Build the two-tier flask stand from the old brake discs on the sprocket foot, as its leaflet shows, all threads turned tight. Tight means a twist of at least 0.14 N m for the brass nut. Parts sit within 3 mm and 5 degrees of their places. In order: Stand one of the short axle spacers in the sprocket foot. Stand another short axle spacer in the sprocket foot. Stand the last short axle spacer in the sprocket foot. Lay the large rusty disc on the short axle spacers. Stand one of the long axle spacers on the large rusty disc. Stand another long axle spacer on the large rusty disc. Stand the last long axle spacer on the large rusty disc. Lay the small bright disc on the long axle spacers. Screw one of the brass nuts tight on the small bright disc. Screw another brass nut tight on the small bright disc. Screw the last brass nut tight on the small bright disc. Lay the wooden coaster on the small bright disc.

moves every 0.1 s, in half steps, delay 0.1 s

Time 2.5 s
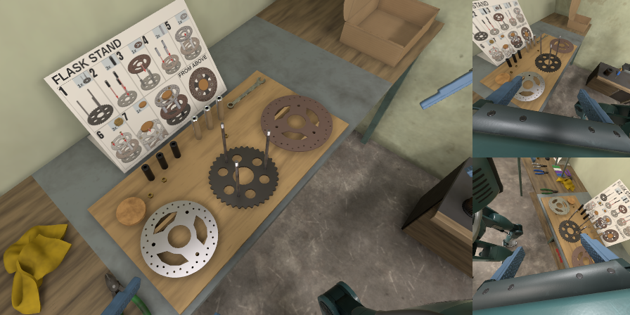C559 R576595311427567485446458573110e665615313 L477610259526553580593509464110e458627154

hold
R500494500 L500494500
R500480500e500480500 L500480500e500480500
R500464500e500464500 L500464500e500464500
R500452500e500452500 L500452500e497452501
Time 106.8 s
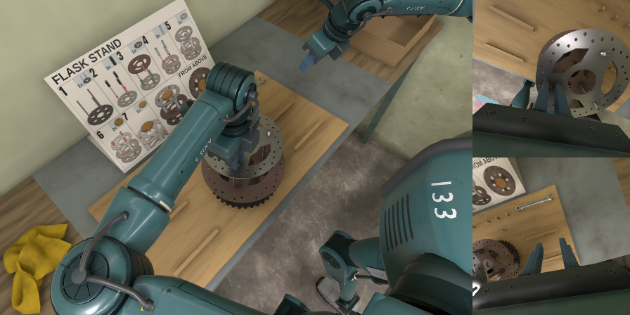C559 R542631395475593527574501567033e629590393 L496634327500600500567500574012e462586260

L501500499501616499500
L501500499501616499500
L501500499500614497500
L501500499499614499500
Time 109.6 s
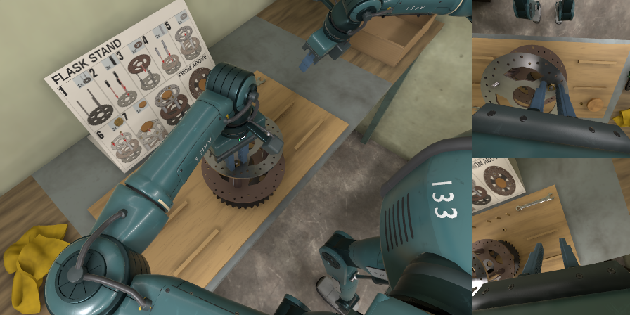C559 R542631395475593527574501567033e629590393 L496634326500600500435500424021e462584260

L500500500499386501500
L500500500500386500500
L500500500500384500500
L500500500500384500500
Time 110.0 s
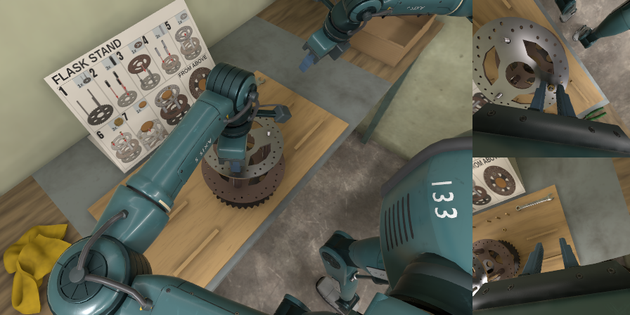C559 R542631395475593527574501567033e629590393 L496634326500600500513500401021e462585260

L500500500499384501500
L500500500499384501500
L500500500499386501500
L500500500500386503500
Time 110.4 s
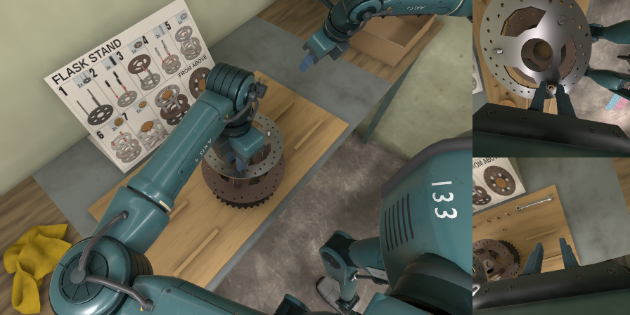C559 R542631395475593527574501567033e629590393 L496634326500600500582500442021e462586260

L500500500500384503500e499494499
L500500500500384500500
L500500500500384500500
L500500500500384500500
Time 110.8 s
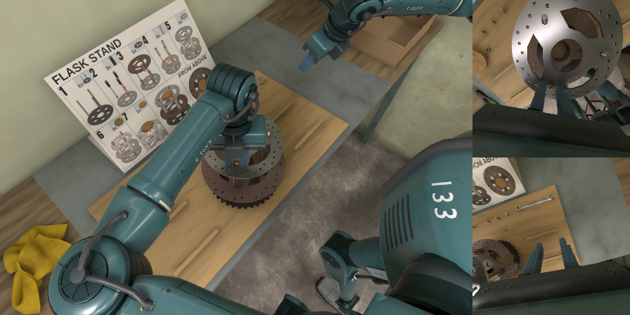C559 R542631395475593527574501567033e629590393 L496634326500600500598500522021e462586260

L500500500499386501500
L500500500499386501500
L501500501499384501500
L500500500500384500500
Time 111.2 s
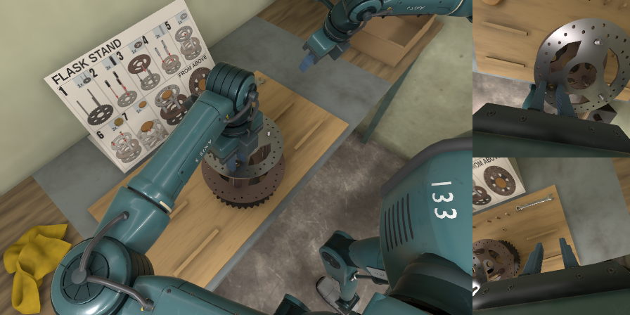C559 R542631395475593527574501567033e629590393 L496634326500600500550500587021e462587260

L500500500500384500500
L500500500499384501500
L500500500499384501500
L500500500499392501500
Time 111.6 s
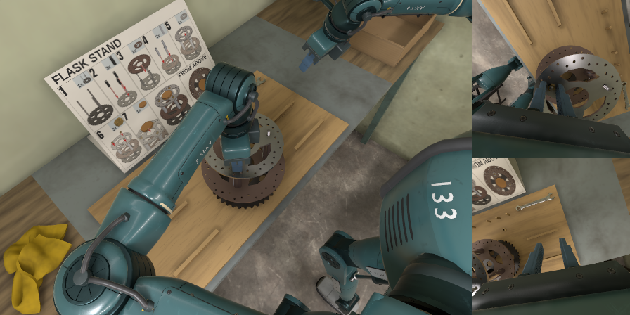C559 R542631395475593527574501567033e629590393 L496634326500600500469500595021e462588260

L500500500500432500500
L500500500500474500500
hold
hold
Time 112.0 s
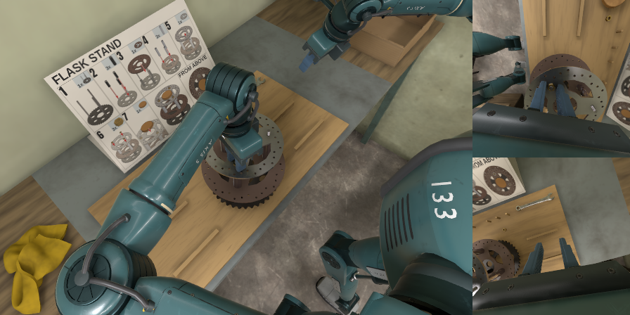C559 R542631395475593527574501567033e629590393 L496634326500600500442500581021e462588260

L500500500500546500479
L500500500500592500500
L500500500500614500500
L500500500501616499500
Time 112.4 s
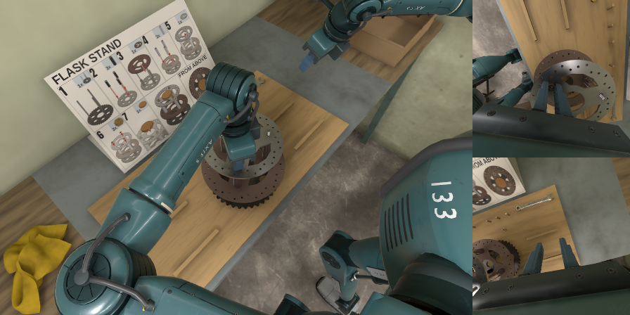C559 R542631395475593527574501567033e629590393 L496634326500600500490500599012e462588261

L500500500501616499500
L500500500501616499500
L500500500500616500500
L500500500500616500500
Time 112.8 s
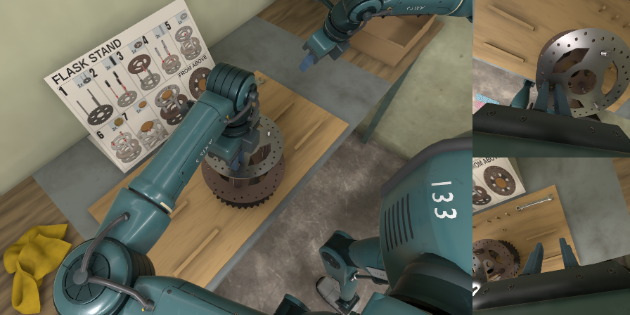C559 R542631395475593527574501567033e629590393 L496634326500600500567500574012e462587260

L500500500501614499500
L500500500501614499500
L500500500500616497500
L500500500499616499500
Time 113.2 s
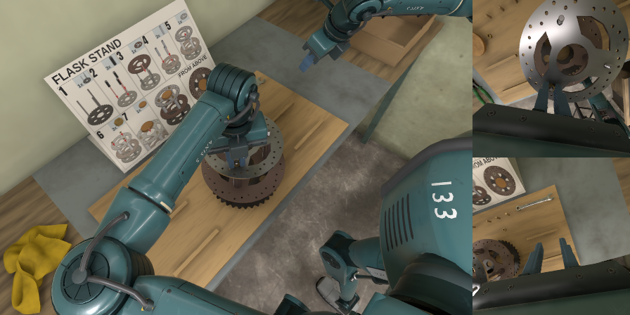C559 R542631395475593527574501567033e629590393 L496634326500600500600500501012e462586260

L500500500501616499500
L500500500501616499500
L500500500500616497500
L500500500499614499500
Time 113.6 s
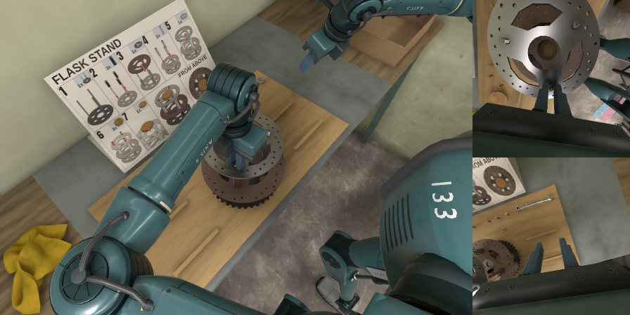C559 R542631395475593527574501567033e629590393 L496634326500600500568500426012e462586260

L500500500499614499500
L500500500500616500500
L500500500501616499500
L500500500500616497500
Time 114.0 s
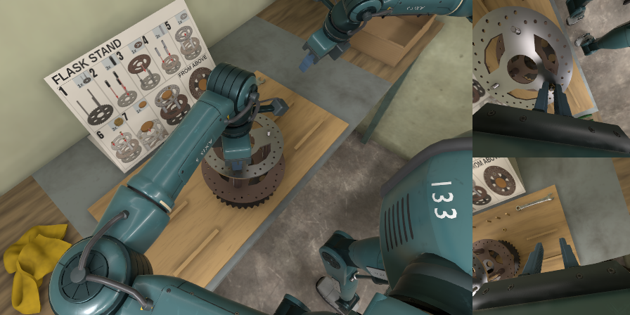C559 R542631395475593527574501567033e629590393 L496634326500600500491500400012e462586260

L500500500499616499500e499492499
L500500500500616500500
L500500500500614500500
L500500500500614500500
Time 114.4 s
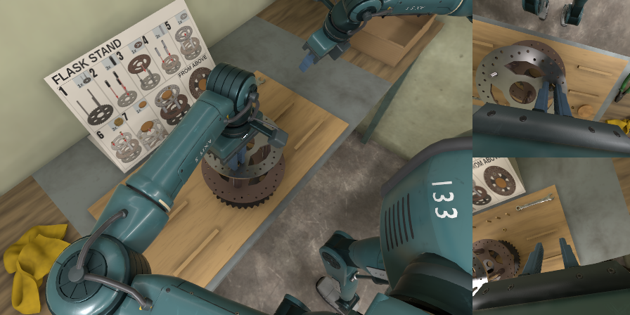C559 R542631395475593527574501567033e629590393 L496634326500600500420500439012e462584260

L500500500501616499500
L500500500500608497500
L500500500499570499500
hold
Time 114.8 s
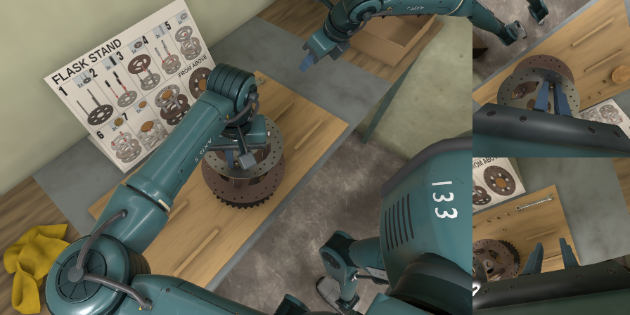C559 R542631395475593527574501567033e629590393 L496634326500600500400500506012e462584260

L500500500500504500500
hold
L500500500500492500510
L500500500500454500509
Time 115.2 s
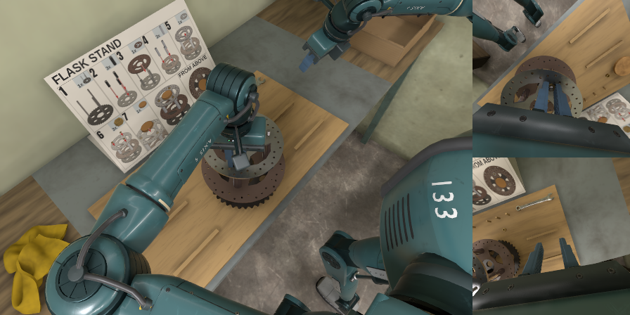C559 R542631395475593527574501567033e629590393 L496634326500600500400500506013e462584260

L500500500500412500500
L500500500499390501500
L500500500499386501500
L500500500500384500500
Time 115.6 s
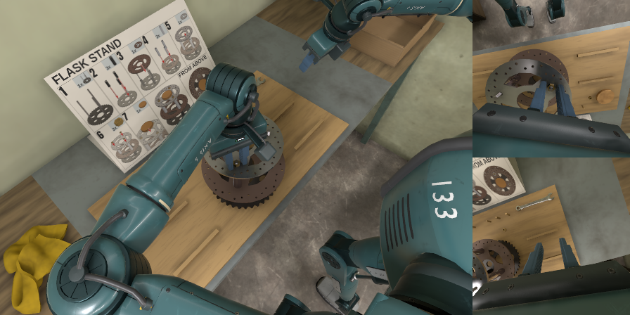C559 R542631395475593527574501567033e629590393 L496634326500600500420500439021e462585260

L500500500501384501500
L500500500501384501500e500498500
L500500500499384501500
L500500500500384500500
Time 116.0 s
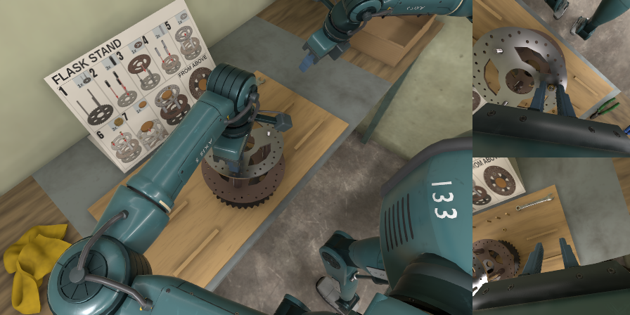C559 R542631395475593527574501567033e629590393 L496634326500600500492500400021e462585260

L500500500500386500500
L500500500500386500500
L500500500499384501500
L500500500499384501500
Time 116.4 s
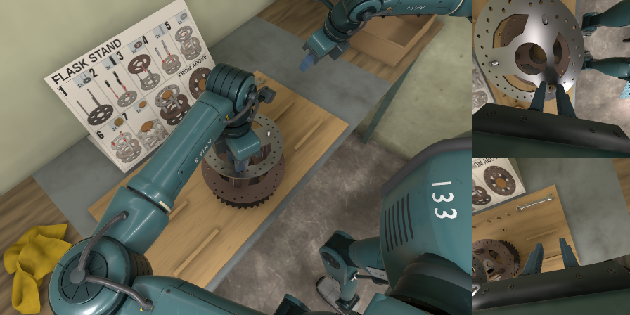C559 R542631395475593527574501567033e629590393 L496634326500600500568500427021e462586260

L500500500500384500500e500498500
L500500500500384500500
L500500500499384501500
L500500500499386501500
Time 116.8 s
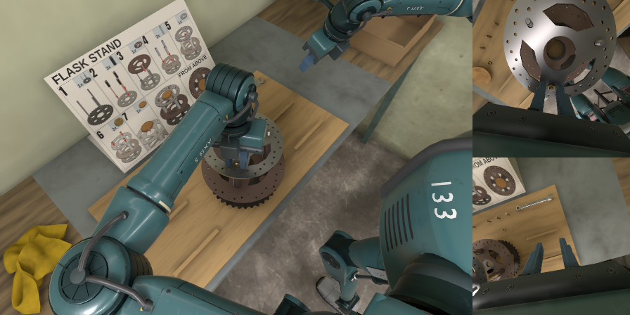C559 R542631395475593527574501567033e629590393 L496634326500600500600500501021e462586260

L500500500500386503500
L500500500500384503500
L501500499500384500500
L500500500500384500500
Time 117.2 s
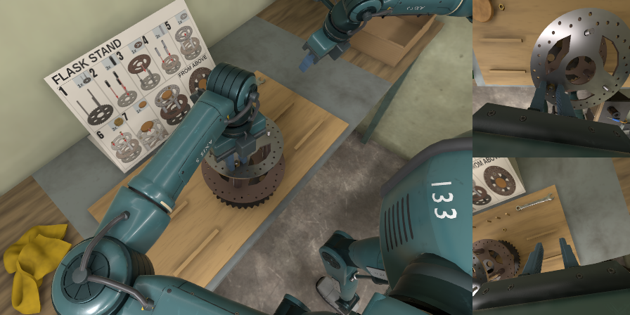C559 R542631395475593527574501567033e629590393 L496634326500600500566500575021e462587260

L500500500499384501500
L500500500499384501500
L500500500500386500500
L500500500500386500500e500498500
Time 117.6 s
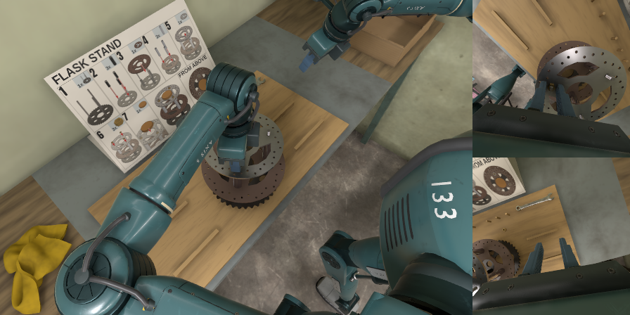C559 R542631395475593527574501567033e629590393 L496634326500600500489500599021e462588260

L500500500499392501500
L500500500499430501500
L500500500500472500500
hold
